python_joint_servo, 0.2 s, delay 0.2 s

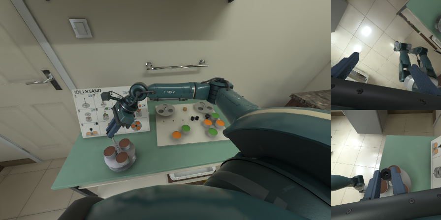R joints 73 42 -79 105 -82 52 -29, 456 -20 233, 7 70 -71, 100 -9 0, 22. L joints 22 135 0 107 138 -100 12, 277 401 502, 0 0 -100, 0 -100 0, 110. Torso joints 421. Base. Head -34 41. Camera 99 -47 596, 62 -42 -66, -56 -83 0
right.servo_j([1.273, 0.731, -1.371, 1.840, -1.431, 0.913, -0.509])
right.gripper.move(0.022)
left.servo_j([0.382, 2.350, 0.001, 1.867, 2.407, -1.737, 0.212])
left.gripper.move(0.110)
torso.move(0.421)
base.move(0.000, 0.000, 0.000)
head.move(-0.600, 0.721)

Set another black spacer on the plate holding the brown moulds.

right.servo_j([1.258, 0.729, -1.378, 1.837, -1.443, 0.900, -0.515])
right.gripper.move(0.000)
head.move(-0.598, 0.721)
